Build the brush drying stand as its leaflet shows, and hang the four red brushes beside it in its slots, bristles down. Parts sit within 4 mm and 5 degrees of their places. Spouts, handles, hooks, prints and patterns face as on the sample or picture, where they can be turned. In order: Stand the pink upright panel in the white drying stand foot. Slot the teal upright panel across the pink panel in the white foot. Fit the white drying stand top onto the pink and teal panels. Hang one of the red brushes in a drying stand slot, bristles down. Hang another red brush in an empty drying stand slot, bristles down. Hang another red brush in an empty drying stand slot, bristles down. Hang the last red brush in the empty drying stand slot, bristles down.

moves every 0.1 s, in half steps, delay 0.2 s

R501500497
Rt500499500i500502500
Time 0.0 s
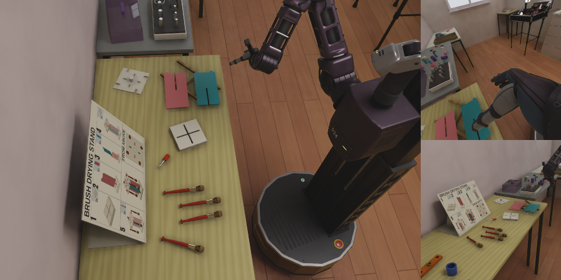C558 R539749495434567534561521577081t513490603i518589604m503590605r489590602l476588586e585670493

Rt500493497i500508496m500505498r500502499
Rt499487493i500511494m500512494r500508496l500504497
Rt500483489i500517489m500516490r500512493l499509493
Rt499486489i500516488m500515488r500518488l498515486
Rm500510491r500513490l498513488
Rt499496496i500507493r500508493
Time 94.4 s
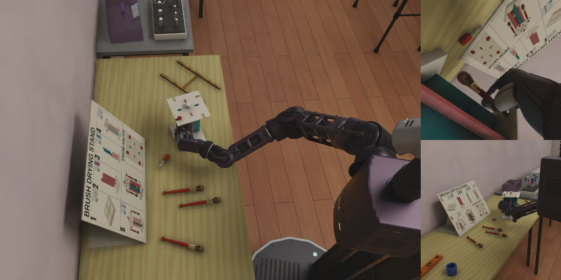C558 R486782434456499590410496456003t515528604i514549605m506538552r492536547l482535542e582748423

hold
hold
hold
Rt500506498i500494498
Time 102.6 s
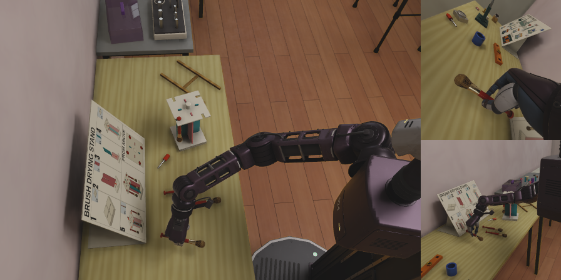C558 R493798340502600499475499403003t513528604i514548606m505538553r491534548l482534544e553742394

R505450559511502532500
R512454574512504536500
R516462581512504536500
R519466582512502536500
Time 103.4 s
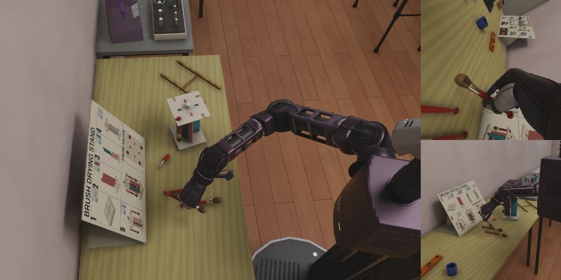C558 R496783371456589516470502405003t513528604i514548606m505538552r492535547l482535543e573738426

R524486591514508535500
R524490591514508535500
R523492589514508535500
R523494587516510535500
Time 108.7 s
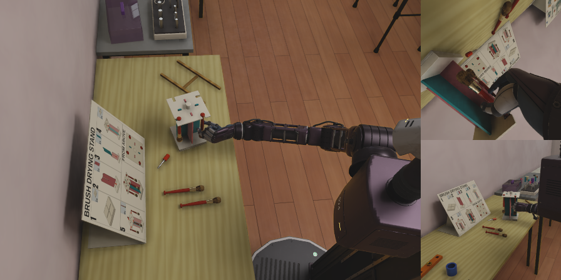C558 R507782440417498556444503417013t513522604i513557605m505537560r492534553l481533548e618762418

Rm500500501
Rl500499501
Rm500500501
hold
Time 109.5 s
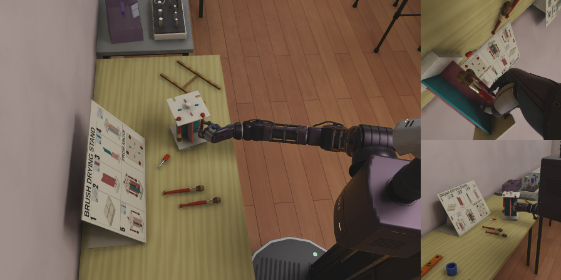C558 R507782440417498556444503417013t513522604i513557605m505537562r492534555l482532550e618762418

R504498494
R510498492
R520500485
R529500480
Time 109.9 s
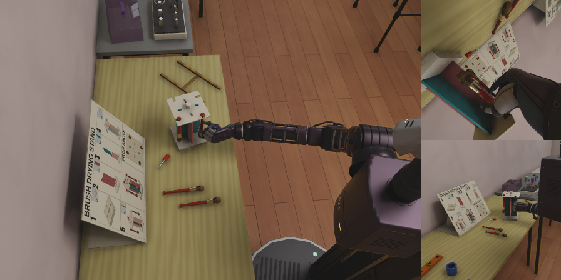C558 R507782439417498556444503417013t513522604i513557605m505537562r492534555l482532550e619762418

R534500476
R532500477
R520500485
hold
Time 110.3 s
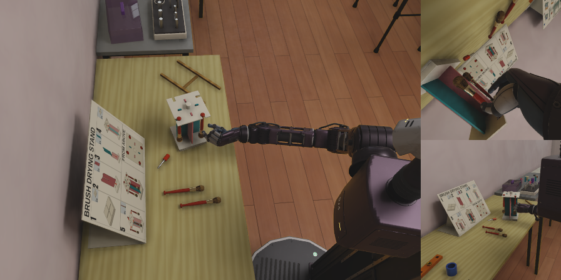C558 R512782436417498556444503417013t513522604i513557605m505537562r492534555l482532550e624762416

hold
hold
hold
B500501501
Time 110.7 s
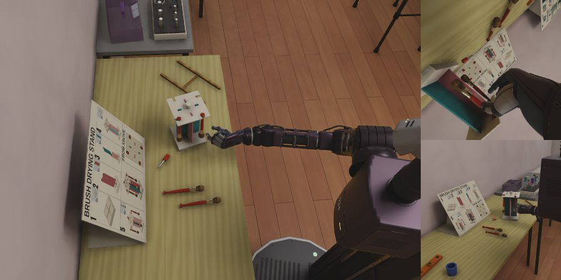C558 R515782434417498556444503417013t513522604i513557605m505537562r492534555l482532550e627763415

B499508506
B497521516
B495536529
B493548539
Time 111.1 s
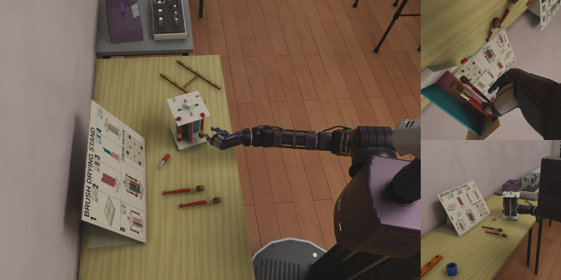C558 R514783432416498555445503417013t513522604i513557605m505537562r492534555l482532550e626763414

B492556545
B491560548
B492559547
B492554543
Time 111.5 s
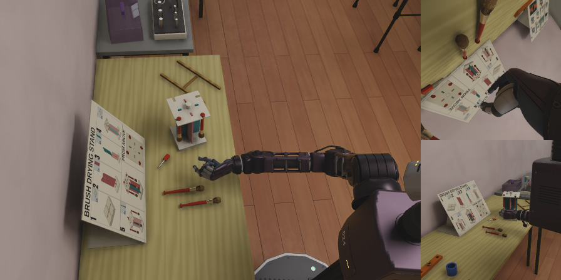C558 R501782390410498543457504410013t513522604i513557605m505537562r492534555l482532550e615763388

B493545536
B495533527
B498518515
hold
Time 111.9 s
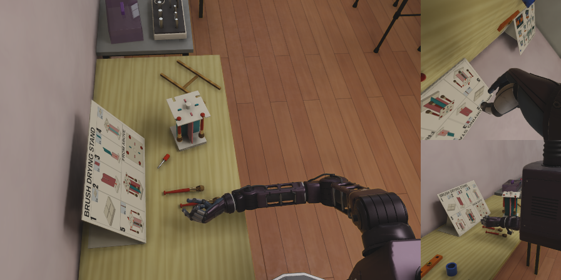C558 R496782356406497533467504406013t513522604i513557605m505537562r492534555l482532550e609763367

hold
hold
hold
hold
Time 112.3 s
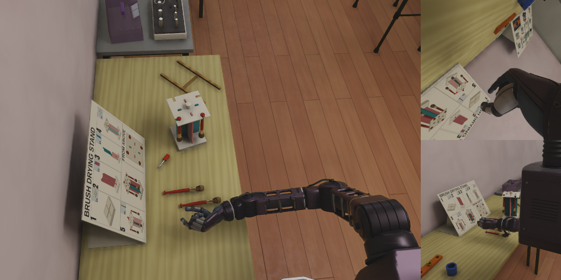C558 R496783355405498532468503405013t513522604i513557605m505537562r492534555l482532550e609763365

hold
hold
hold
hold
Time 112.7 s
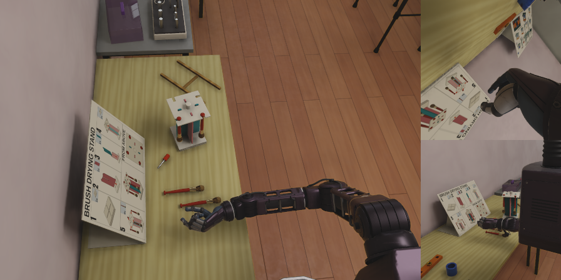C558 R496782355405498532468503405013t513522604i513557605m505537562r492534555l482532550e609763365

hold
R504482505492508501500t500497500i500502500
R507462515484516501500
R508452518477522499500
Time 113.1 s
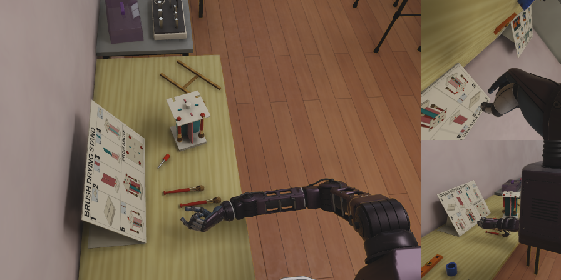C558 R496781355406498534466501406013t513522604i513558605m505537562r492534555l482532550e609763365

R506450517473524501500
R501454516470526499500
R499460517470526499500
R497464518468526498500
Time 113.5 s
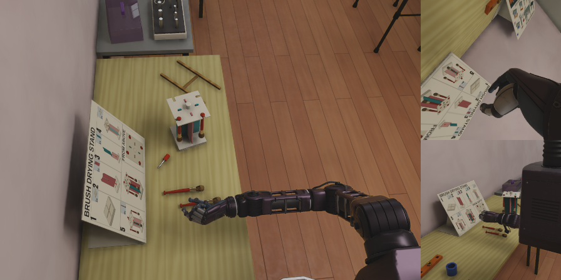C558 R497772360413507549451484415016t513519604i513559605m505537562r492534555l482532550e613764362

R496468518470526497500
R496472518470526497500
R496478518470526497500
R494480521472526497500
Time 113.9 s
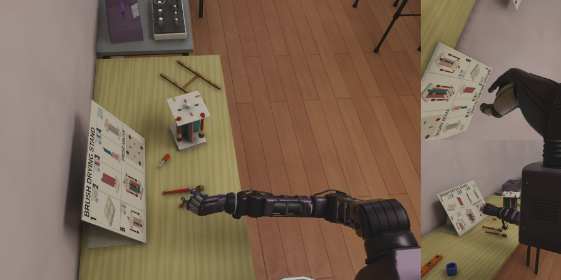C558 R497765365424521561435467431016t513519604i513559605m505537562r492534555l482532550e612768355

R492480521472526497500
R492484521472528497500
R492486521472528497500
R492490520472528497500
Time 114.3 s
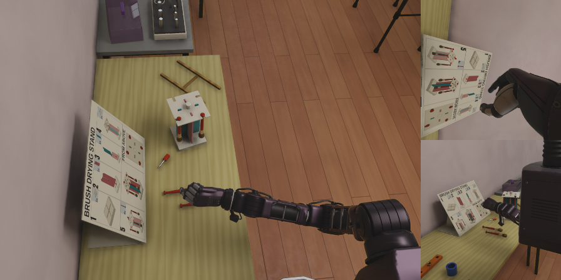C558 R496762370437537569423456453016t513519604i513559605m505537562r492534555l482532550e605772347

R492492520473528496500e454508456
R492494520473530496500e455502473
R492494520474530498500e456496489
R492496521474530498500e460492499
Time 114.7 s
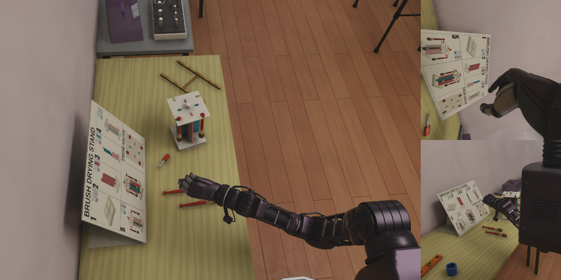C558 R495761375453553571415451480016t513519604i513559605m505537562r492534555l482532550e596773339

R492500521474530498500e459490503
R492502520475532500500e458490499
R492504520475532500500e456490500
R492506520477532499500e457488497
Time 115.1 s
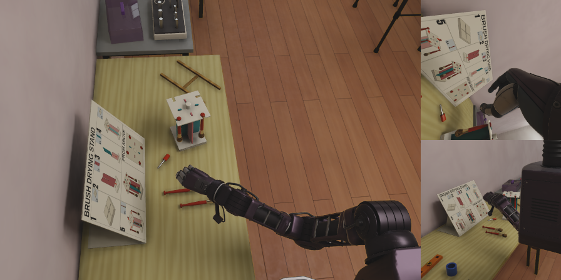C558 R494761380469566568413451509016t513519604i513559605m505537562r492534555l482532550e587772338

R494508519477532499500
R493510517477532501500e448486463
R492512515475532502500e449486460
R495516516475532502500e452482470
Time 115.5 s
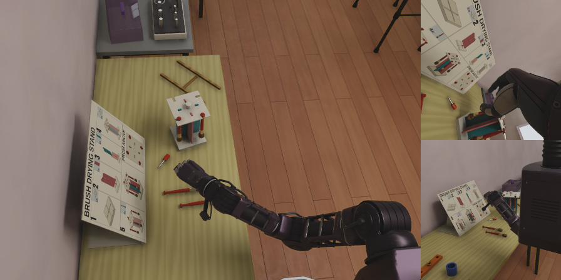C558 R492764384484578561419455537016t513519604i513559605m505537562r492534555l482532550e577769335

R495520516477532501500
R495522516478532503500
R496524514476532504500
R498528513476532504500
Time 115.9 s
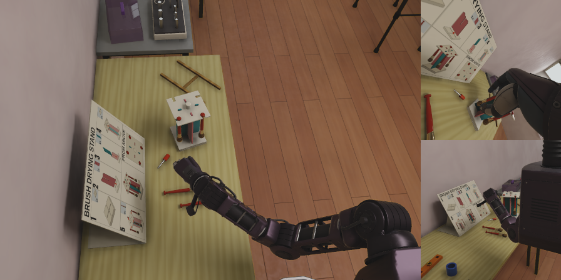C558 R491768387495587548431462562016t513519604i513559605m505537562r492534555l482532550e568765329

R497530511476532504500
R497534509476530504500
R499538509477530506500
R502544506477532506500
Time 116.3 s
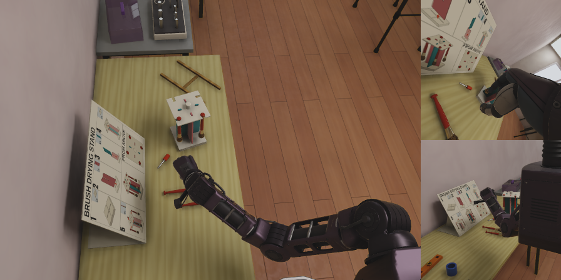C558 R491776389502595532449474582016t513519604i513559605m505537562r492534555l482532550e560760327

R503550503476532504500
R504558499474530504500
R503564497474528504500
R504558494478524505500
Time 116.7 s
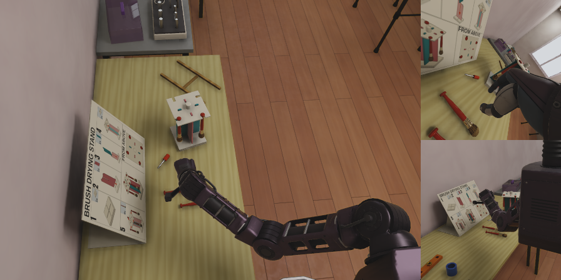C558 R491787390504599513470489595016t513519604i513559605m505537562r492534555l482532550e555756328

R506546494484518503500
R504526494490510501500
R503508497
hold
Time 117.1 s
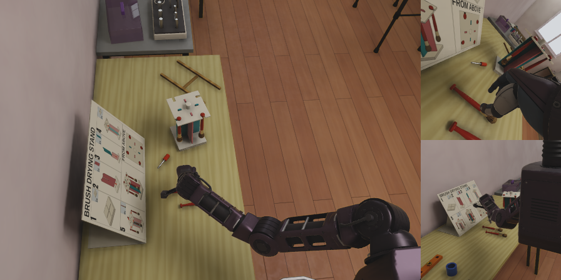C558 R491797389503600500484500599016t513519604i513559605m505537562r492534555l482532550e553754330

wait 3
R502498499
hold
hold
R502512499
R503526501
R503538501
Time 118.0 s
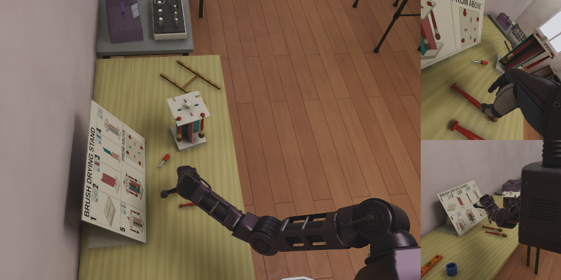C558 R492797389503600500484500599016t513519604i513559605m505537562r492534555l482532550e553754330

R502540499503502501500
R502534499
R504526499t500504500i500496500
R501518497
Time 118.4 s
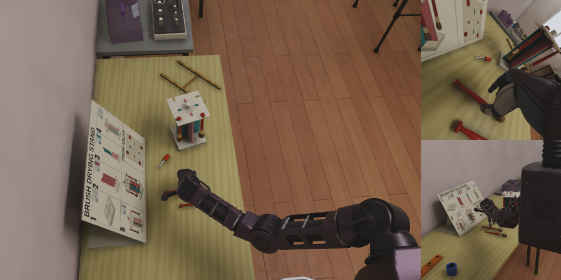C558 R492805389503600500484500599016t513519604i513559605m505537562r492534555l482532550e554754332

R501512497t500504500i500496500
Rt500503500i500496500
R502500499t500503500i500496500
Rt500503500i500496500
